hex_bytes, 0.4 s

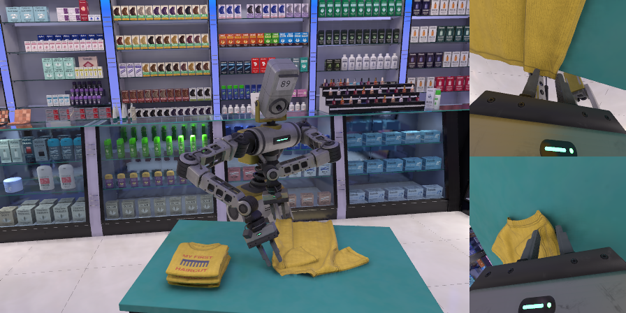R 116 647 1108, 41 87 -27, -88 45 13, 32. L 182 648 1487, 18 98 4, -98 17 14, 32. Base. Camera 679, -1 24 97, 100 3 0

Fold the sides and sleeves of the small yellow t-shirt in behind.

8228077137C97FF7F4B5E7F97E572A7C8802805B48800800800
